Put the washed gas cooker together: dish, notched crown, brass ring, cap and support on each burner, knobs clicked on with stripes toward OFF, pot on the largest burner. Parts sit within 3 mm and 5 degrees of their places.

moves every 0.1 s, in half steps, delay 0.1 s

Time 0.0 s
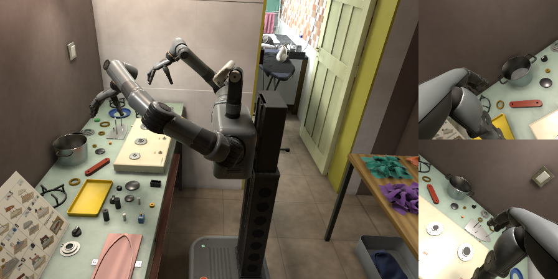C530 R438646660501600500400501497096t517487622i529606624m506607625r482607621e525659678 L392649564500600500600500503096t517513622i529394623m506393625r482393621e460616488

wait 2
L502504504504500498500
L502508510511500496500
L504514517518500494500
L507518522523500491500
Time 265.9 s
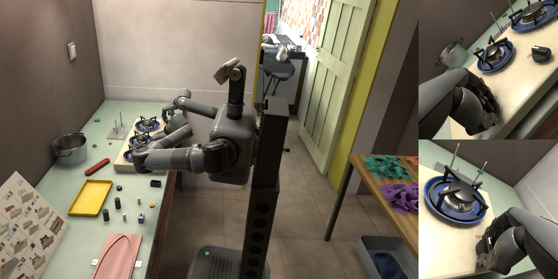C530 R445717679497600501417497555024t517524624i525566625m506564624r486543556e551693645 L443715595499600501597501476024t516473623i525433624m506434624r486457556e443669500

L500528497
L498526496
L497526497497502497500
hold
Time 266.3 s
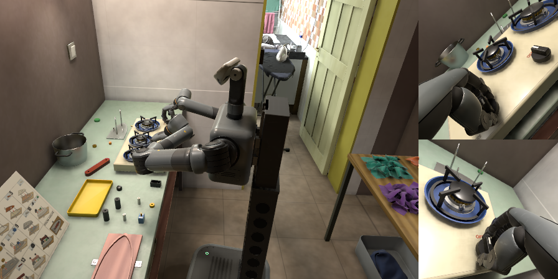C530 R445717679497600501417497555024t516524623i525566625m506564624r486543556e551693645 L443716595498600502597502476023t515473623i525433624m506434624r486457556e443669500

hold
L500520497
L500514497
L497504497
L500496497
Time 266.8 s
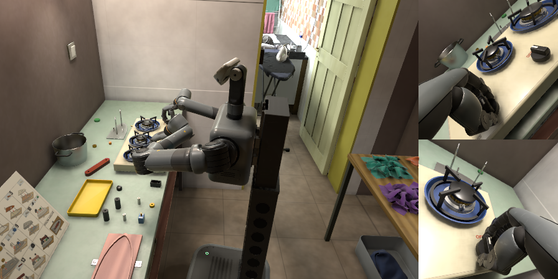C530 R445717679497600501417497555024t516524623i525566625m506564624r486543556e551693645 L443716595498600502597502475023t516473623i525433624m506434624r486457556e443669500

R499502502 L500496497
Rt505531490i499483494
R498502499 L498496496
hold
Lt507453474i498528489m500524487
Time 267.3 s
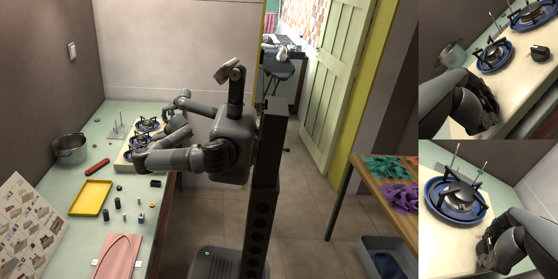C530 R445717679497600501417497555024t516524623i525565625m506563624r486543556e551693645 L443715595499600501597501475023t516473623i525433624m506434624r486457556e443669500

hold
Rt506537485i498480492m500486494r500500501
R497504500t508549475i498473488m500480490
R497510500500498500500t509551473i498472487m500479489
R498522499t509552472i498471487m500478489
R498532499
R497534500t509552472i498472488m500476487
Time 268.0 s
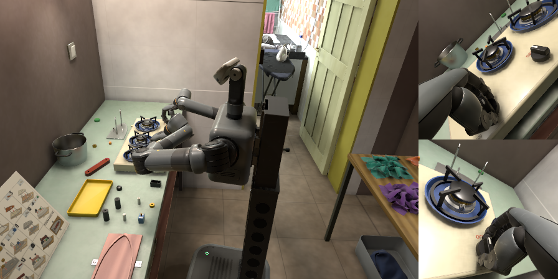C530 R445717679497600501416497555023t515524623i525565624m506563624r486543557e551693645 L443715595499600501597501475023t516473623i525432624m506434624r486457556e443669500

R497532500498500499500
hold
L497496497498498499500
hold
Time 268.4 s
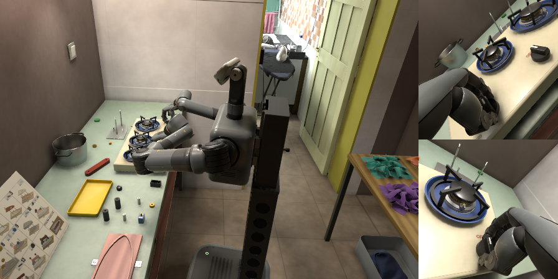C530 R445717679496600502416496555023t514524623i525564624m506562624r486543557e551694645 L443715595499600502597502475023t516473623i525432625m506433625r486457556e443669500

R497530500
R497522500
R497514500
R497504500 L497496497
R497496500
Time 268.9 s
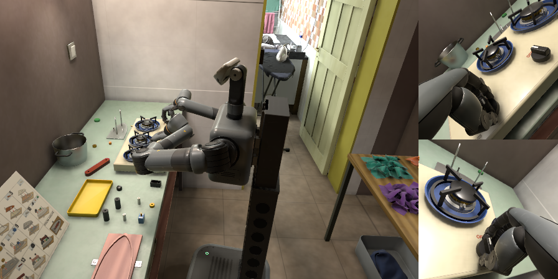C530 R445717679497600501416496555023t513524623i525564624m506563624r486543557e551694645 L443715595499600501597501475023t516473623i525432624m506433624r486457556e443669500

R499496502 L497496497
hold
L498496496
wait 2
R497496500500510500500
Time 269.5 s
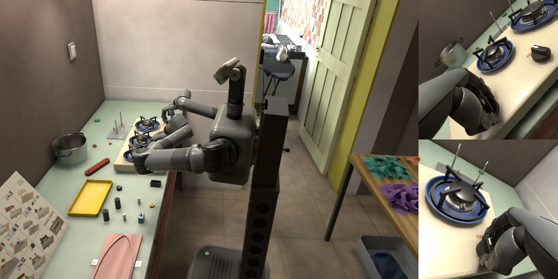C530 R445717679497600501416497554023t513524623i525564624m506563624r486543557e551693645 L443715595499600501597501476023t516473623i525432624m506434624r486457556e443669500

R499496502500520500500
R499496502502524501500
R499496502502520501500
R500496503500512500500
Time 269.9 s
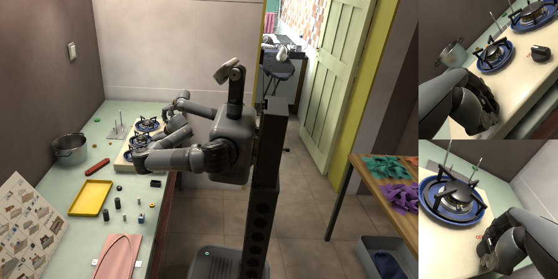C530 R444717679497600501423497563022t510524623i525563624m506563624r486543557e550695644 L443715595499600501597501476023t516473623i525432624m506434624r486457556e443669500

R500496503500506500500
Rt516552472
hold
hold
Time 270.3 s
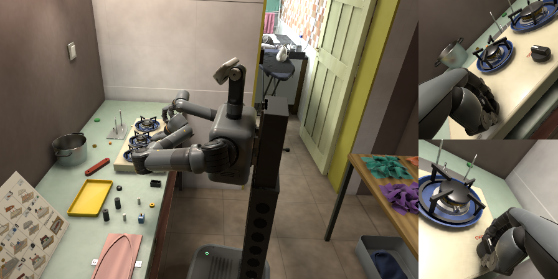C530 R444717679497600501426497567022t510524623i525563624m506563624r486543557e549695644 L443715595499600501597501476023t516473623i525432624m506434624r486457556e443669500

R500496503500498500500
R500496503500494500500
R500496503502492501500
R500496500502494501500
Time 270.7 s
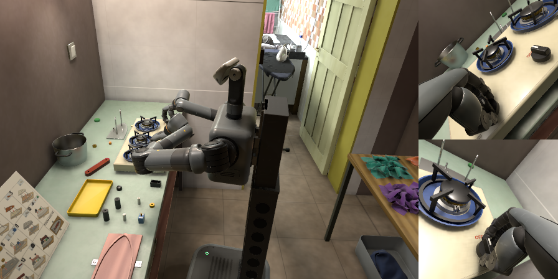C530 R445717679497600501425498566023t512524623i525563624m506563624r486543557e549695644 L443715595499600501597501476023t516473623i525432624m506434624r486457556e443669500

hold
hold
Rt506530490i499486495m500487494 Lt503474491i499515496m500514494
Rt499500500i500499500m500499500 Lt501500500i500501500m500501500
Rt500499500i500501500m500501500 Lt500501500i500499500m500499500
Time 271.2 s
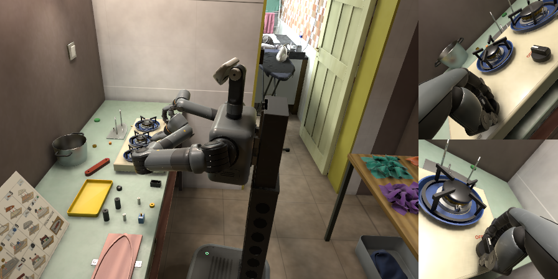C530 R445717679497600501423497563024t513523623i525564624m506563624r486543557e550695644 L443715595499600501597501476024t516474623i525432625m506433625r486457556e443669500

Rt500499500i500502500m500502500 L498498496t500501500i500498500m500499500
R500498500t501500500i500502500m500502500 Lt500500499i500498500m500498500
Rt501499500i500503500m500503500 L500498500t499501500i500498500m500497500
Rt502495499i501508500m500508500r500499504 L500498500t500508500i501492500m500492500r500502504
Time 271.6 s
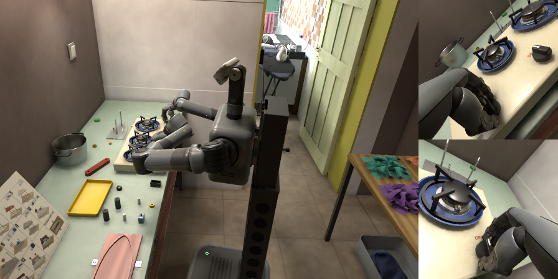C530 R444717679497600501423497564029t513520624i525566625m506565624r486543557e550695644 L442715595499600501597501476029t516476623i526430625m506431625r486457556e443669500

Rt504494499i501510500m500510500r500499505 Lt501509501r500501505
Rt504496500i501507500r500499505 Lt501506501i500495500r500501505
Rt502500500r500499505 Lt501501500i500500499r500501505
Ri500501500m500502500r500499505 Li500501500r500501505
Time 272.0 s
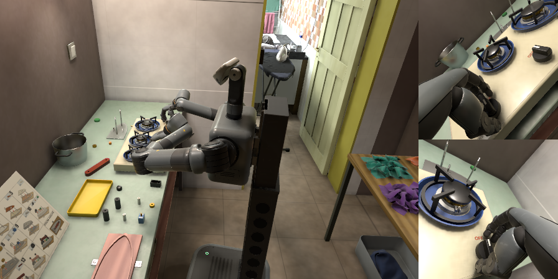C530 R444717679497600501423497563044t516515623i526575625m506575624r487542562e550695644 L442715595499600501597501476045t516484624i526423625m506424625r487458561e443669500

Rt500502500r500499504 Li500501500r500501504
R502494501 L500494500r500501503
R503484500t500501500 L500484500
R501478498 L500480500e496486502
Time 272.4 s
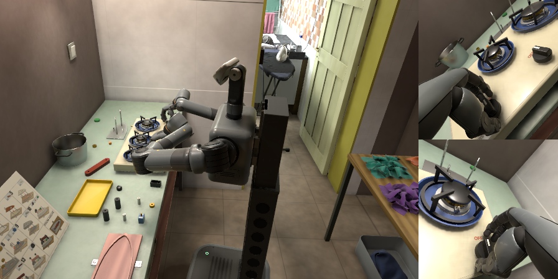C530 R444716679497600501423497564043t517517623i526576625m506576624r487540566e550694644 L442714595499600501597501476043t517483623i526424625m506424625r487460566e443669500

R498482499 L500484500
R498490499 L500492500
R500496500 L500496500
hold
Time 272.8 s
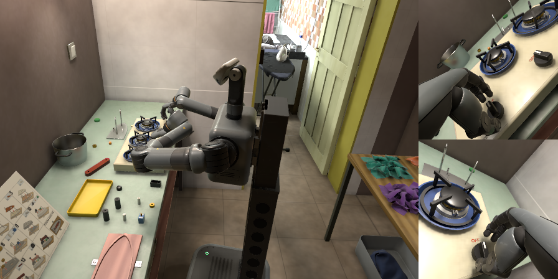C530 R444713679497600501423497564043t517517623i526576625m506576624r487540566e549694645 L442711595499600501597501476043t517483623i526424625m506424625r487460567e443667500

hold
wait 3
R501498498
hold
hold
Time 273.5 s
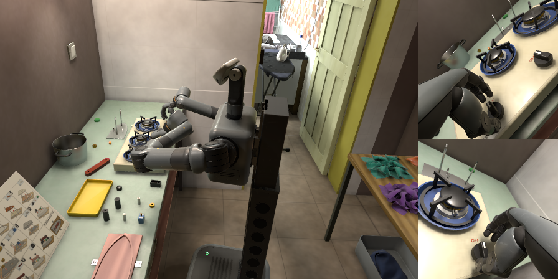C530 R445713679497600501423497564043t517517623i526576625m506576624r487540566e549694645 L442711595499600501597501476043t517483623i526424625m506424625r487460567e443667501

R501500498
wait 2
Rt500497501i500505501m500502501r500500501
Rt500488502i501514502m500510502r500499514
Rt500478500i502524500m500520501r500508537
Rt500475498i502523498m500526500r497544553
Rt500481497i502516497m500522498r495561541
